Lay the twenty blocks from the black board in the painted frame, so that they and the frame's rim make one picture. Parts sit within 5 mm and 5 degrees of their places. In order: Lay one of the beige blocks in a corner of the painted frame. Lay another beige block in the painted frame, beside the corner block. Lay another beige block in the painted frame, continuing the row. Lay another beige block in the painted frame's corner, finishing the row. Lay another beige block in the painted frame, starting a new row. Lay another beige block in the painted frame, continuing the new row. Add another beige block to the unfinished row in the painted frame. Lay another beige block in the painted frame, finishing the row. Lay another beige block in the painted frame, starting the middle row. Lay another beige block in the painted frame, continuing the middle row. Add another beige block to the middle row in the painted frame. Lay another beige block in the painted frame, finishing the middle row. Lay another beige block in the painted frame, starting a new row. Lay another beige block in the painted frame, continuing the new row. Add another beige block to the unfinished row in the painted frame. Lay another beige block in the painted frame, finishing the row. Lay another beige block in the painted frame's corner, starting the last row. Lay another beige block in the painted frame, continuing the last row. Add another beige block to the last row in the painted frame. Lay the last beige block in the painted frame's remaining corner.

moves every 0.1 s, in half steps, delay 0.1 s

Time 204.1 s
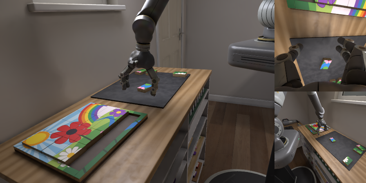C522 R498575460485598510414482548109t500431676i530564678m500564678r470625657e568431435

R579500616499500494500t500503500i500499500m500499500r500499500e526486569
R579500616499500494500i500501500m500499500r500501499
R579500616500500493500t500502499m500503500
R580500614500500493500
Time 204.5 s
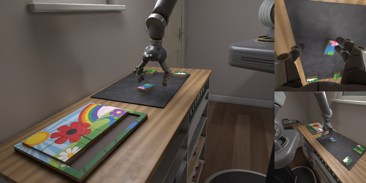C522 R515575486489599510414486548102t500435677i530560678m500560678r470623658e574427451

R580498614499500494500
R580500614501500496500
R579500616501500496500
R579500616499500494500
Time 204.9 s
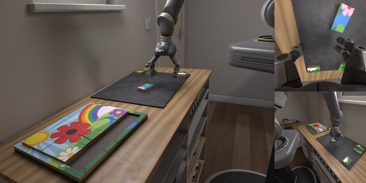C522 R533575511493599509413490548102t500436676i530561678m500561678r470625657e581426466

R579502616500500493500
R578506613
R578510610501500496500
R569512598501498496500
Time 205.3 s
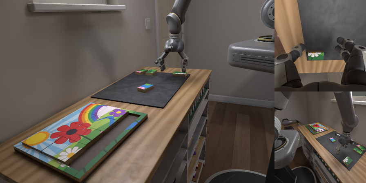C522 R551576537497600509412493547102t500436676i530561678m500561678r470625657e587429480

R556514579501500496500
R536514552
R517512525
R504508508
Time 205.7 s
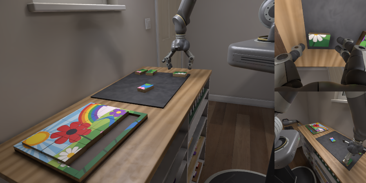C522 R564579554500600508412496547102t500436676i530561678m500561678r470625657e591434492

R500504500
hold
hold
R500500500
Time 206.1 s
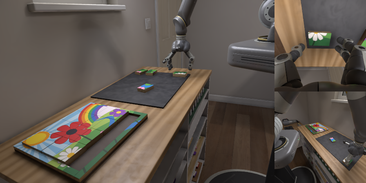C522 R564580555500600509412496547102t500436676i530561678m500561678r470625657e591435492

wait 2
R502506501t500506500i500496500m500495500
R502514501
R502528501i500496500m500495500
R500538500i500496500m500495500
